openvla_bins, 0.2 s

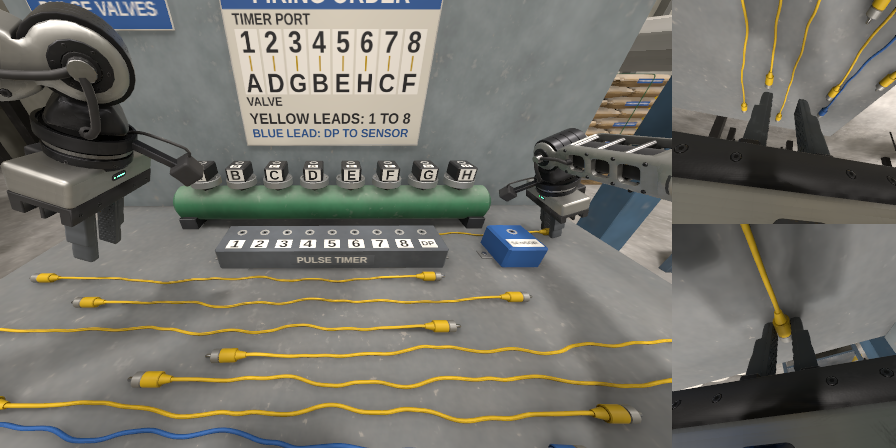R 504 11 557, 42 71 56, -1 -61 79, 16. L -295 22 296, -42 77 48, 1 54 -84, 26. Base. Head 0 32. Camera 326, 0 -84 -54

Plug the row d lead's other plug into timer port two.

128 123 125 128 128 128 0 128 128 128 128 128 128 59 128 128 128 128 128
